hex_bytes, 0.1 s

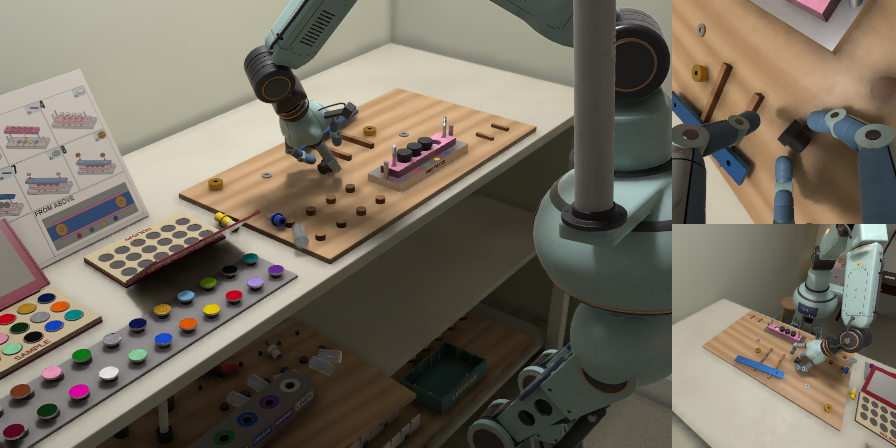R -27 729 1536, 36 81 45, -50 58 -64, 50, tips 0 -33 147, 29 16 147, -29 17 147. Base. Camera 779, -1 50 87, 100 1 0

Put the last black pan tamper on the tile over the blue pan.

8077FF80370F8037ECA58800800800800800800800800800800800800
